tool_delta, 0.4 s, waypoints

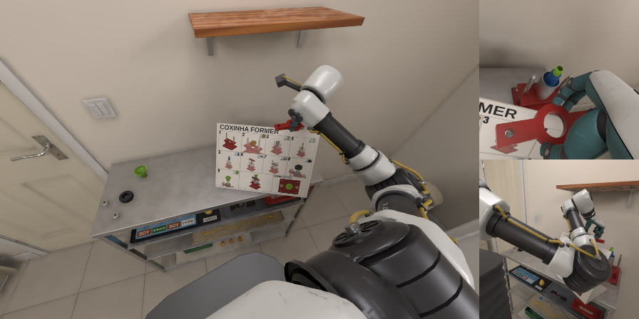R 200 384 526, -14 99 6, 40 0 92, 49, tips 14 13 124, 24 78 125, 6 78 125, -10 43 56, -22 41 51. Base. Head -27 48. Camera 698, 0 74 67, 100 1 0

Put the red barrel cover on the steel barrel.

R503501501500499500485t502530493i498485497m500484496r500500500l500500500 B492497482
